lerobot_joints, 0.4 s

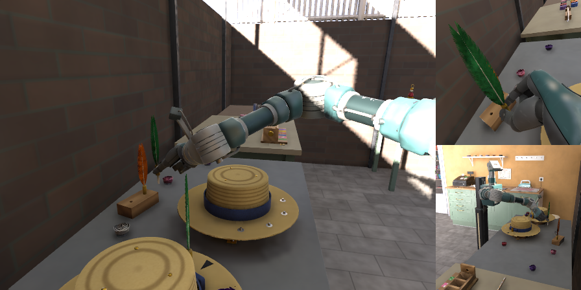R joints 102 43 -113 97 -146 77 -14, 711 -228 161, 78 15 -61, 20 -98 1, 0, tips 15 37 124, 16 55 125, 6 45 63, -10 42 56, -22 42 51. Torso joints 610. Base. Camera 332 388 433, 30 -91 -28, -95 -32 0
{"j1.pos": 101.8, "j2.pos": 42.5, "j3.pos": -113.5, "j4.pos": 96.7, "j5.pos": -146.5, "j6.pos": 77.1, "j7.pos": -14.1, "grip.pos": 0, "thumb_x.pos": 15.3, "thumb_y.pos": 36.9, "thumb_z.pos": 123.5, "index_x.pos": 16.2, "index_y.pos": 55.0, "index_z.pos": 124.8, "middle_x.pos": 6.5, "middle_y.pos": 44.9, "middle_z.pos": 62.7, "ring_x.pos": -10.0, "ring_y.pos": 42.1, "ring_z.pos": 56.0, "little_x.pos": -22.0, "little_y.pos": 41.7, "little_z.pos": 50.6, "t1.pos": 610.1, "forward.pos": 0.0, "left.pos": 0.0, "turn_left.pos": 0.0}

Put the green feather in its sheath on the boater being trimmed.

{"j1.pos": 109.4, "j2.pos": 54.9, "j3.pos": -112.4, "j4.pos": 118.2, "j5.pos": -144.7, "j6.pos": 84.1, "j7.pos": -17.6, "grip.pos": 0, "thumb_x.pos": 17.2, "thumb_y.pos": 51.4, "thumb_z.pos": 117.9, "index_x.pos": 19.1, "index_y.pos": 40.0, "index_z.pos": 118.5, "middle_x.pos": 6.4, "middle_y.pos": 45.0, "middle_z.pos": 63.0, "ring_x.pos": -10.5, "ring_y.pos": 41.5, "ring_z.pos": 56.7, "little_x.pos": -21.6, "little_y.pos": 41.7, "little_z.pos": 50.5, "t1.pos": 610.3, "forward.pos": 0.0, "left.pos": 0.0, "turn_left.pos": 0.0}
